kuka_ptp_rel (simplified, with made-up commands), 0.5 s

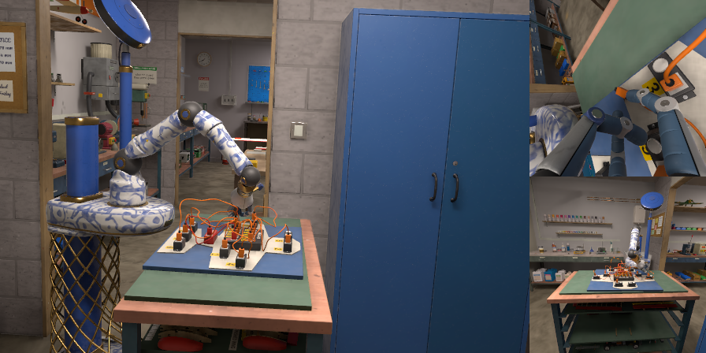R joints -2 47 -1 90 38 78 34, 469 157 91, -44 58 -69, 41 -55 -73, 33, tips 0 28 102, 20 11 147, -20 11 147. Torso joints 573. Base. Camera 1273 -1705 555, -34 93 -15, 93 35 4

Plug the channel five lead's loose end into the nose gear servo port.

PTP_REL {A1 -0.82, A2 0.14, A3 0.52, A4 2.14, A5 0.75, A6 -2.45, A7 -0.57}
GRIP(32.8)
